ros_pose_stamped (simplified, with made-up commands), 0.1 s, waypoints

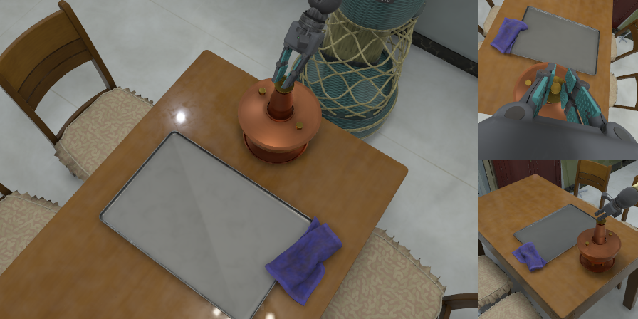R 716 -278 1139, 58 -26 -77, -41 -91 0, 20. Camera 1433 -250 2181, -40 -8 -91, -21 98 0
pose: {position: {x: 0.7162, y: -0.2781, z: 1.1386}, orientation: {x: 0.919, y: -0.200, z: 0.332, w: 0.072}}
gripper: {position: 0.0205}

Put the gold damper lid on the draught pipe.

pose: {position: {x: 0.7157, y: -0.2782, z: 1.1334}, orientation: {x: 0.918, y: -0.200, z: 0.335, w: 0.071}}
gripper: {position: 0.0003}
